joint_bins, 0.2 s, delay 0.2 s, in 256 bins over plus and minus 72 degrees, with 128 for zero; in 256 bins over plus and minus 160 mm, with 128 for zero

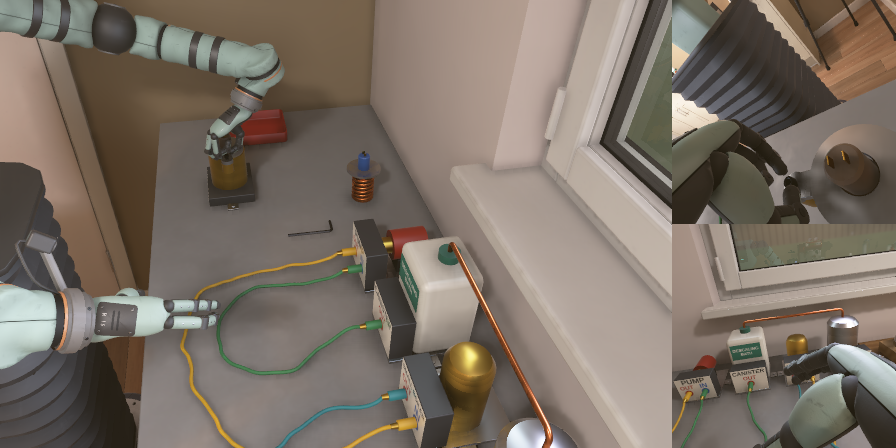R joints -14 39 1 138 50 -59 87, 383 -241 245, 36 70 -61, 89 -45 2, 81, tips 13 -10 103, 18 89 104, 3 90 105. L joints 53 41 -50 54 140 -129 -85, 460 284 116, 0 0 -100, 86 52 0, 6, tips 14 -26 90, 15 -53 91, 5 -36 62. Torso joints 310. Base. Camera 473 -740 751, 16 76 -63, 98 -20 1

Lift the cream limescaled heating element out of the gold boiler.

128 128 128 128 128 128 128 255 128 128 128 128 128 128 128 128 128 128 128 128 128 128 128 128 2 128 126 128 128 130 128 128 128 128 128 128 128 128
